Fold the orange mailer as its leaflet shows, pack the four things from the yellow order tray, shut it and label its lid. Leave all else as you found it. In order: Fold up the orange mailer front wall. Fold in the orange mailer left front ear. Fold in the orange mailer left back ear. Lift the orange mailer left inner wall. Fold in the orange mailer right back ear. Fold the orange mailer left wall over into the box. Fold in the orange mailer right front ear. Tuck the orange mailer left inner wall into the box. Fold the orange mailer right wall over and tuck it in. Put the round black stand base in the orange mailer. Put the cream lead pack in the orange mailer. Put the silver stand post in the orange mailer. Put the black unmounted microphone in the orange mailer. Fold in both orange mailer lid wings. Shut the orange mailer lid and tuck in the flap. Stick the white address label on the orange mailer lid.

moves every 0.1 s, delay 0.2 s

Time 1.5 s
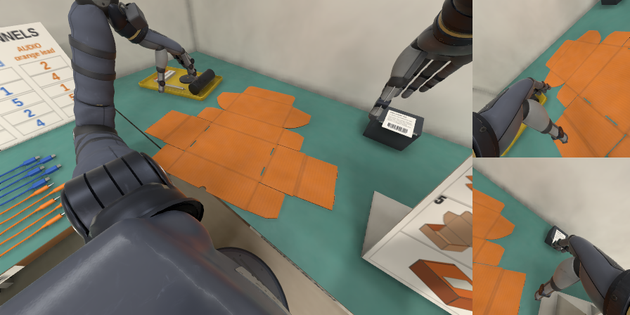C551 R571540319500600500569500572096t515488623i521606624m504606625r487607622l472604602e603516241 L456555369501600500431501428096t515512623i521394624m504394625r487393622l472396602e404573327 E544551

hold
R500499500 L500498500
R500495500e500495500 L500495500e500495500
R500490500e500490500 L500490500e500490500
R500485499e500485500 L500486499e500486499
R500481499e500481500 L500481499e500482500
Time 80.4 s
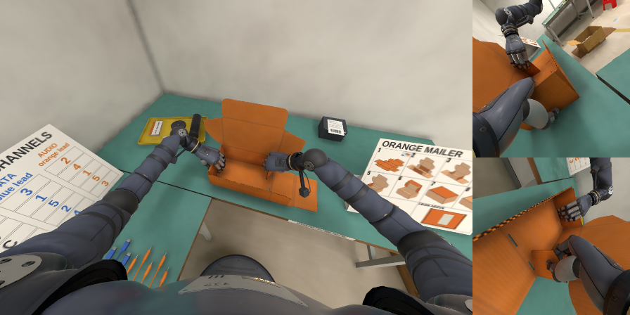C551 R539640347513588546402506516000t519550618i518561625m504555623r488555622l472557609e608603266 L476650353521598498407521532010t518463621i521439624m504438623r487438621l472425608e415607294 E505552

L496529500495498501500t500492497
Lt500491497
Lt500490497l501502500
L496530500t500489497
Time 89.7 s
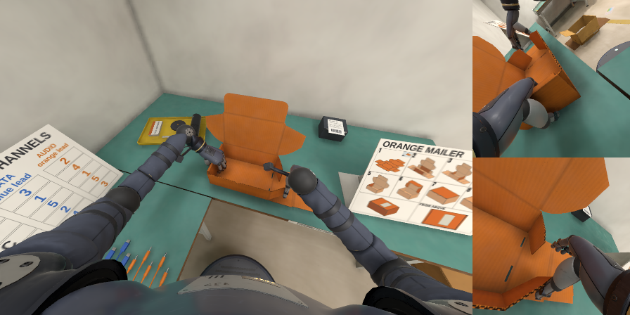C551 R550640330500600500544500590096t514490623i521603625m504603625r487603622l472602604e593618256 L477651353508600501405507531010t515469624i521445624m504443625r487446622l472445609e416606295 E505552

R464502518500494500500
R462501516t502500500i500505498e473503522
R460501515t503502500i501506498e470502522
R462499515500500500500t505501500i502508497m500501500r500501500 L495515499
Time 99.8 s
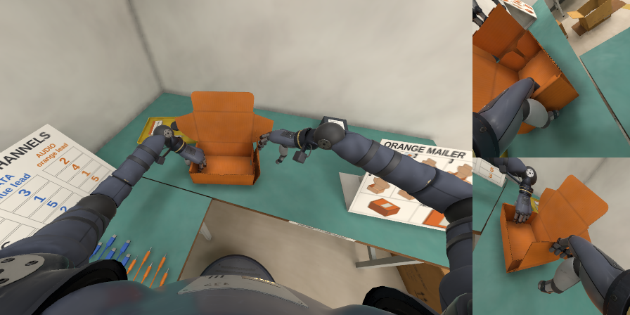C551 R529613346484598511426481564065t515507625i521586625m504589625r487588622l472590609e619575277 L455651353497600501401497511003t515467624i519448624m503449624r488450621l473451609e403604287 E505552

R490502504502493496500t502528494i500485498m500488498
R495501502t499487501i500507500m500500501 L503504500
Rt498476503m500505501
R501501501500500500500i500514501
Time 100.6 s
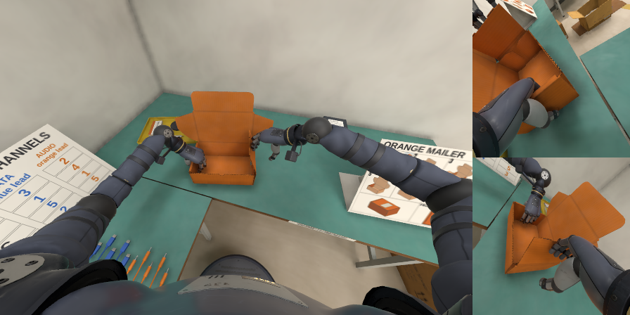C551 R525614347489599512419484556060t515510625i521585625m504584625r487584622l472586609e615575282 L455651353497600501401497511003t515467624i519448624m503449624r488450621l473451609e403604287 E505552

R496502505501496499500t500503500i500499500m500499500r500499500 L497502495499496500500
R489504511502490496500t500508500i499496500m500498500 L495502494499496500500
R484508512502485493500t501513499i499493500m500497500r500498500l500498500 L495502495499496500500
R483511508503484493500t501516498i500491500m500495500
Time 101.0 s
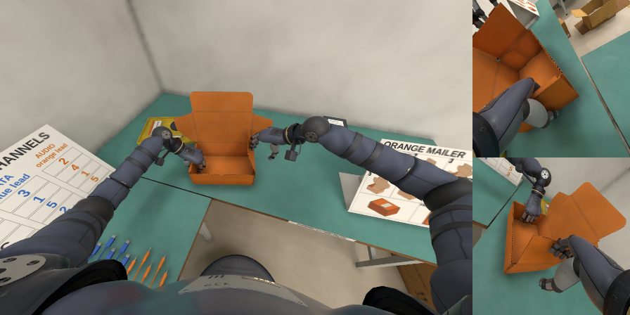C551 R522615350491599513415485550056t515512625i521584625m504584625r487584622l472586609e611575285 L453651352497600500400497506003t514466624i519448625m503448625r488449621l473450609e401605284 E505552

R485513504503484493500t500496500i501500500m500499500 L497502499
R488514502503484493500r500499500 Lt500467484r501504498l500501499
R490517502502484493500i501506500m500501500r500499500l500499500
R491519502502485494500i501505500
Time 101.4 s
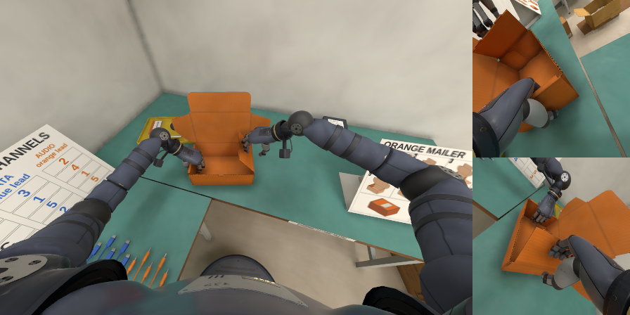C551 R517620352498599516404494527047t515517624i521578625m504581625r487582622l472584610e604576292 L453651351497600500400497504003t514466624i519447625m503448625r488448621l473450609e400605284 E505552

R494523501501489495500t500501500i500502500m500498500r500498500l500498500 L500502500
R497529500t500501500
R499528499500499499500t500503500i500499501m500499500r500496500l500496500
R500520500t501512499i500494500m500498500
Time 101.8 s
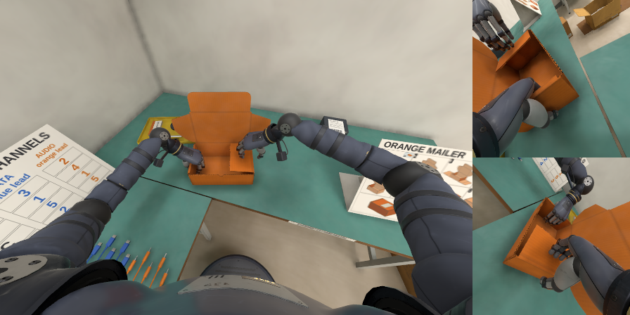C551 R514629353502598517401500511051t515514624i521581625m504580625r488581622l472582610e598579294 L453651351497600500400497504003t514466624i519447625m503448625r488448621l473450609e400605284 E505552

R502513500t501521496i500488499m500496499r500495500l500496500e500502499
R503511500t501521495i500488498m500495499l500497500
R505510501t500507498i500494499m500497499
R504509501t501504500i500492499m500495500r500494500l500494500
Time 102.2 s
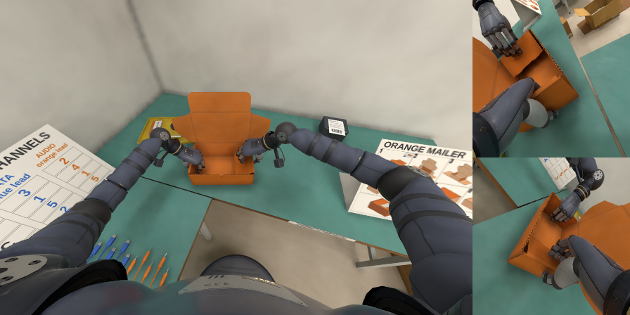C551 R514636353502598518401500511031t516529622i521575625m504576624r488576622l472578610e598581294 L453651351497600500400497504003t514466624i519447625m503448625r488448621l473450609e400605284 E505552

R503509500499500500500t501504500i500492499m500495500
R502510500496500501500t501502500r500495500l500495500
R502513501492499502500t500504500i500495500m500497500r500496500l500496500
R501516501487497503500t500505499i500496500m500497500r500497499
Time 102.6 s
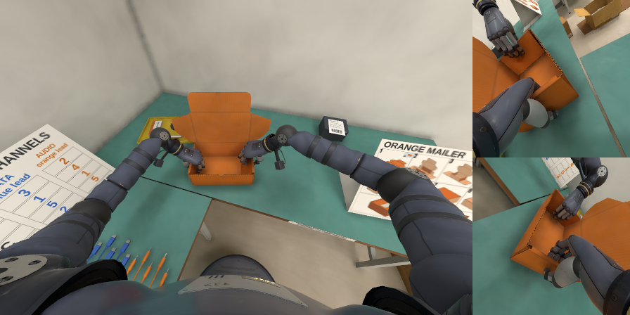C551 R515639353501599515401499511023t516532622i521569624m504571624r488570622l472572610e597583293 L453651351497600500400497504003t514466624i519448625m503448625r488448621l473450609e400605284 E505552

R503517500488496506500t501507498i500496500m500497500l500497500
R506515498494496510500t501507498i500495499m500496500r500498499l500497500
R507513497499497509500t501503500i500497500m500498500r500499500
R506511497499499504500t501500501i500498500m500499500r500499500
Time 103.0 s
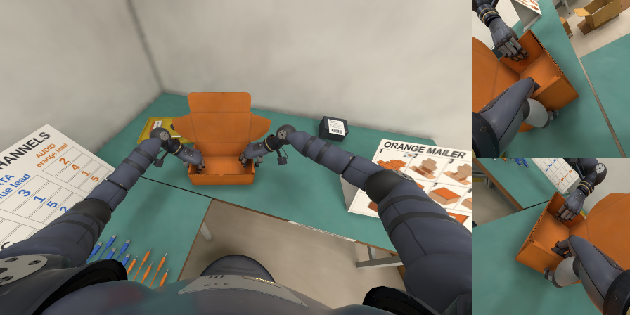C551 R516644353490599502401490505020t515533622i521568625m504569624r487569621l472568610e594587293 L453651351497600500400497504003t514466624i519447625m503448625r488448621l473450609e401605284 E505552

Rt502508498i500493499m500496499l501498499
R504508499499501499500t502514496i500490498m501494499r500497500
Rt502516495i500489498m501493499
Rt502516494i500488497l501499500
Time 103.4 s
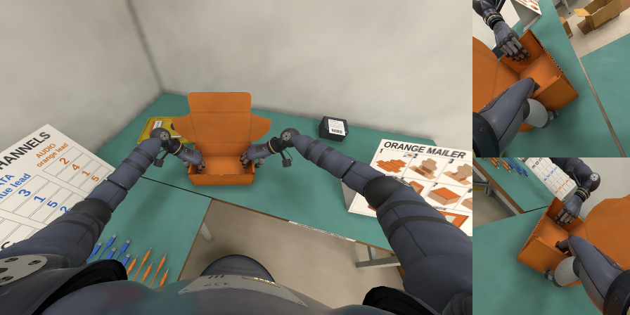C551 R516645352485599502401485504020t515533623i521568625m504569625r487570621l472568609e594589292 L453651351497600500400497504003t514466624i519447625m503448625r488448621l473449609e401605284 E505552

Rt502517494m500492498r501496499
Rt502518494i499487497
Rt503519493
Rt503520492i499486496m500491497
R504506498
R504505498t503522491i500485495
R504503499
R504502499t504524490i500484495m501490497r500496499
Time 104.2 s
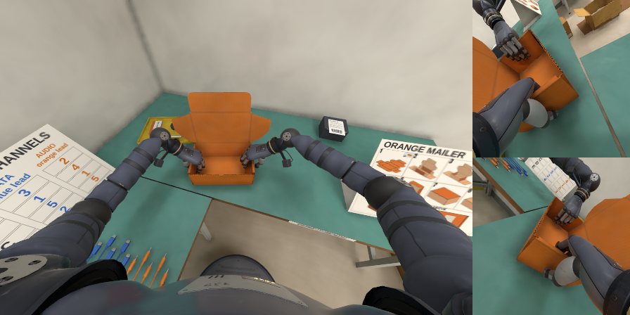C551 R516645352485599502401485504019t515534623i520568625m504569625r488570622l472569609e594589292 L453651351497600500400497504003t514466624i519447625m503448625r488448621l473449609e401605284 E505552

R504501499
Rt504526489i500482495m501489497r500495499l500498500
Rt504527488i500481495
Rt504528487i499481494m500488496l500498500 Lt502467484m501506497r500503498l499502499
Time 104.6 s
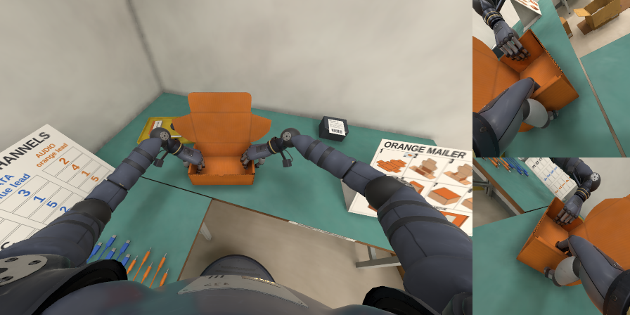C552 R516645352485599502401485504017t516535623i521567625m504568625r487569621l472568609e594589292 L453651351497600500400497504003t514466624i519448625m503448625r488448621l473449609e400605284 E505552

hold
Ri499482494l501497500
hold
hold
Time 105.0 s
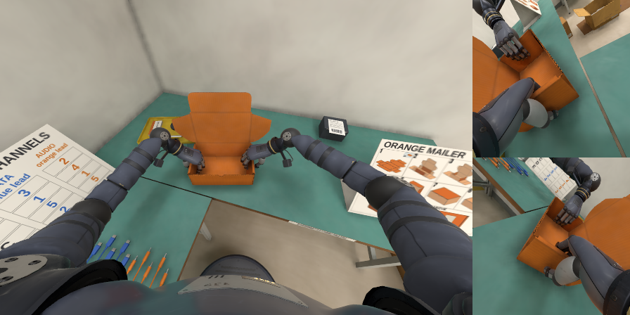C551 R516645352486599502401485504015t516536623i520565625m504566624r487567621l472567609e594589292 L453651351497600500400497504004t514466624i519447625m503447625r487448621l472450609e400605284 E505552

Rt504528487i500482495m501489497r500497499l500497500 Lr500502499l501502500
hold
hold
hold
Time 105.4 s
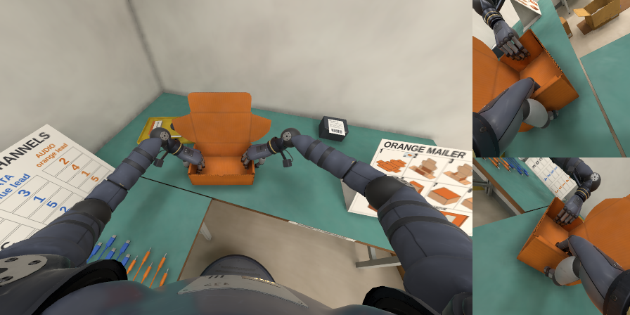C551 R516645352486599502401485504013t516536623i521564625m504565624r487566621l472566610e594589292 L453651351497600499400497505004t514466624i519447625m503447625r487448621l472450609e400605284 E505552

Rt504529486i499484494l500497499
hold
hold
hold
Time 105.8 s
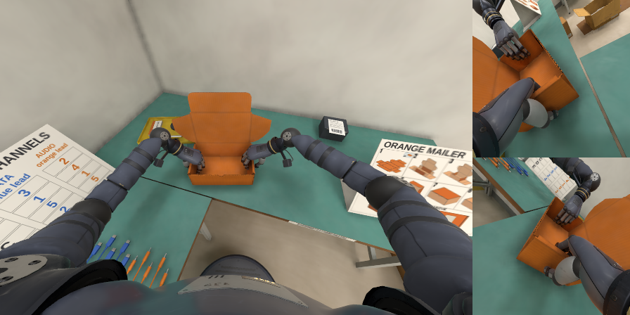C551 R516645352486599502401486504012t516536623i521563625m504564624r487566621l472565609e594589292 L453651351497600500400497505004t514466624i519447625m503447625r487448621l472450609e400605284 E505552

hold
hold
Rt504530485i500483494m500490496r501499500l501498500
hold
